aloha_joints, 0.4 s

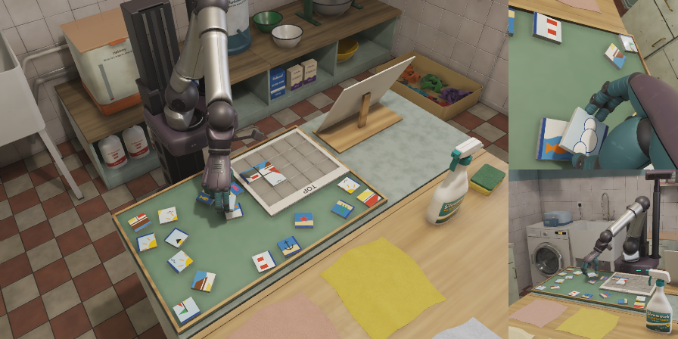R joints -49 24 -68 112 8 25 25, 514 -110 70, 0 -1 -100, 75 -66 1, 45, tips 15 16 124, 23 76 125, 6 76 125, -10 41 57, -22 41 51. Torso joints 511. Base. Camera 1216 -446 950, -60 37 -70, 57 82 -5
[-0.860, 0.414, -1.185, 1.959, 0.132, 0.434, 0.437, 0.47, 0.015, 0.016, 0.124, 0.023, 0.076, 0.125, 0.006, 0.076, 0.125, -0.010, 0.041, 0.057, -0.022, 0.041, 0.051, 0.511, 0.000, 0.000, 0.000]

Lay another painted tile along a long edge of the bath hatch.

[-0.289, 0.188, -0.520, 1.991, 0.471, 0.356, -0.500, 0.32, 0.016, 0.034, 0.122, 0.023, 0.067, 0.124, 0.006, 0.067, 0.123, -0.011, 0.042, 0.056, -0.021, 0.041, 0.051, 0.511, 0.000, 0.000, 0.000]
